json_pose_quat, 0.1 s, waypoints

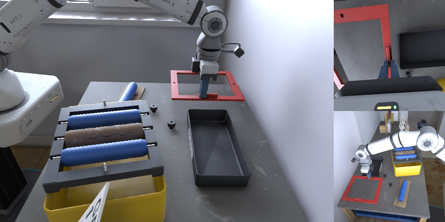R 734 87 87, -1 0 -100, 16 -99 0, 7. Camera 713 -589 482, -11 81 -58, 99 16 3
{"arm": {"position": [0.734, 0.087, 0.087], "rotation": [0.002, 0.997, 0.081, -0.004], "gripper": 0.007}}

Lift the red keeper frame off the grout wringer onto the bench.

{"arm": {"position": [0.734, 0.088, 0.036], "rotation": [-0.001, 0.998, 0.061, -0.002], "gripper": 0.000}}
